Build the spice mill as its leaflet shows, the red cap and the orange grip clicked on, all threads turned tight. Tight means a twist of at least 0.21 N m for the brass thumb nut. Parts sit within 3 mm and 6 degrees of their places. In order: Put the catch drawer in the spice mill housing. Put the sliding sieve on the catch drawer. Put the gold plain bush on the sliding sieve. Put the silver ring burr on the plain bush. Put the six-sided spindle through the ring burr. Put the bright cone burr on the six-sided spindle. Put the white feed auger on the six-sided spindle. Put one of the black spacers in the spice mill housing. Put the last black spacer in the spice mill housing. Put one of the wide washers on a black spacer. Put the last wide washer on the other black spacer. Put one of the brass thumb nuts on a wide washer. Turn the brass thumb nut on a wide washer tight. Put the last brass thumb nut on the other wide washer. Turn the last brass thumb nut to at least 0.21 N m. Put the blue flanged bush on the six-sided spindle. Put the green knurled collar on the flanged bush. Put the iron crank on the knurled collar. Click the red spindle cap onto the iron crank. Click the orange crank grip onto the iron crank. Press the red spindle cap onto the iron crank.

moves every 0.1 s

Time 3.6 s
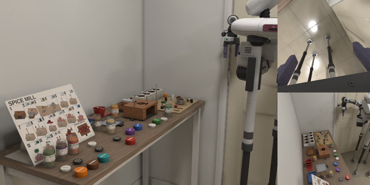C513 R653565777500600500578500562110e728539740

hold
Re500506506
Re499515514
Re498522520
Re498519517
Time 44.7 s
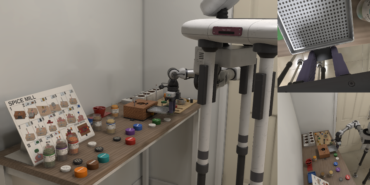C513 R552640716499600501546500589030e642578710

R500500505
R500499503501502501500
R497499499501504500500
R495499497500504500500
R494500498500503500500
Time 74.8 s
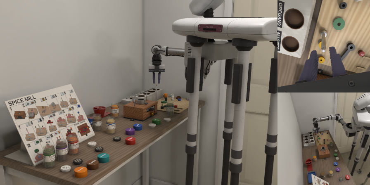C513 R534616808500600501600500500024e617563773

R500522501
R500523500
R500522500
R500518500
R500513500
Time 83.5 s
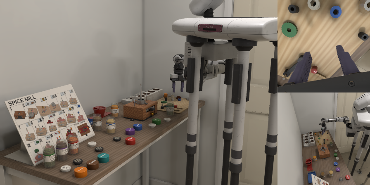C513 R574632810499600500596501527050e645578754

R538520539500513500500
R537520538500512500500
R535520536501511500500
R529516531501510500500
R522512523501507499500
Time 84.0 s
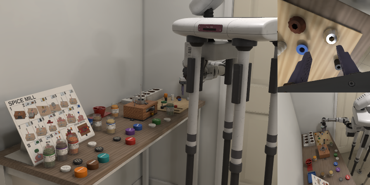C513 R592642828499600500600501506050e645582754

R513507514501504499500
hold
R501500502500501500500
hold
hold
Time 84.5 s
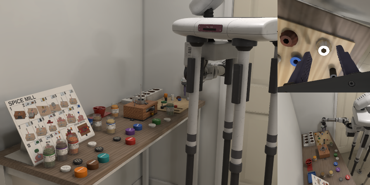C513 R596643832500600500600500502050e644582755

R499505499
R500510499
R500515499
R500517499
R500515499
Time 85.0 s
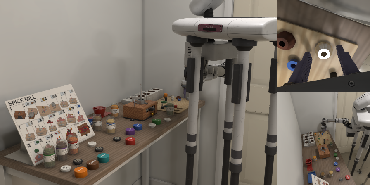C513 R595648831500600500600500502050e644585755

R500511500
R500506500
hold
R500500500
R500500500500500500460
R500500500500500500460
R500500500500500500460
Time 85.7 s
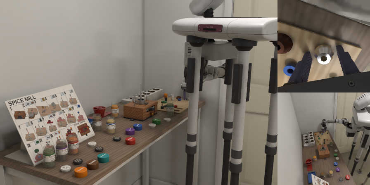C513 R595652831500600501600500502050e644586755

hold
R500500500500500500460
R500500500500500500465
R500498500
R500492500
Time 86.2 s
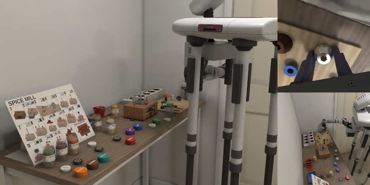C513 R595652831500600500600500502035e644586755

R499483499
R495472495
R489466489e503487498
R479468479500499500500
R470475469
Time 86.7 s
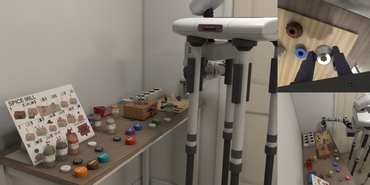C513 R591639827500600501600500503035e645581754

R464479464
R462480462499499500500
R461481461
R461481461500499500500
R460481461500498500500
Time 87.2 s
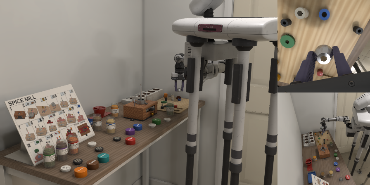C513 R572629808500600501600500504035e645575755

R461481461e489493510
R461481461
R461481461499499500500
R461480461
R462481461
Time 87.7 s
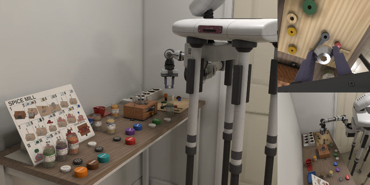C513 R552619789500600501600500507035e637570761

R462481461500499501500
R461481461500498501500
R461481461
R461481461499499500500
R462481462499499500500
